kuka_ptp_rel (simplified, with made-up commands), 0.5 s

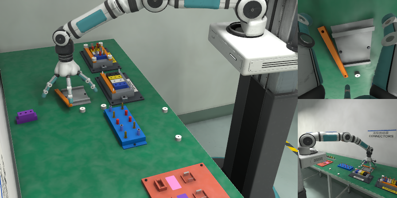R joints 17 81 40 5 61 -144, 743 -190 35, -3 9 -100, -56 82 9, 158, tips 0 -114 130, 108 -35 131, 66 91 132, -66 91 132, -109 -35 132. Torso joints 783. Base. Camera 797 1233 884, -23 -81 -53, -97 26 3

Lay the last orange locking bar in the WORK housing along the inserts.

PTP_REL {A1 0.04, A2 2.85, A3 -2.96, A4 -0.01, A5 0.12, A6 -0.02}
